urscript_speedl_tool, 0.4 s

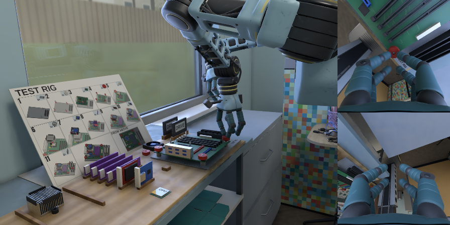R 223 210 1198, 20 93 -32, 84 0 55, 23, tips 19 -20 131, 19 19 131, -19 19 131, -19 -19 131. L 197 277 895, 6 100 2, -35 0 94, 10, tips 19 13 131, 19 -13 131, -19 -13 131, -19 13 131. Base. Camera 342, -1 22 98, 100 5 0

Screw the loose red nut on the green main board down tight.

speedl(in_tool([0.000, 0.000, 0.000, 0.00, 0.00, 0.00]), a=5) # right
rq_move(202) # right
set_thumb([0.000, 0.000, 0.000]) # right
set_index([0.000, 0.000, 0.000]) # right
set_middle([0.000, 0.000, 0.000]) # right
set_ring([0.000, 0.000, 0.000]) # right
speedl(in_tool([0.015, -0.032, -0.001, 0.14, -0.01, 2.07]), a=5) # left
rq_move(227) # left
set_thumb([0.000, 0.000, 0.000]) # left
set_index([0.000, 0.000, 0.000]) # left
set_middle([0.000, 0.000, 0.000]) # left
set_ring([0.000, 0.000, 0.000]) # left
set_base([0.000, 0.000, 0.000])
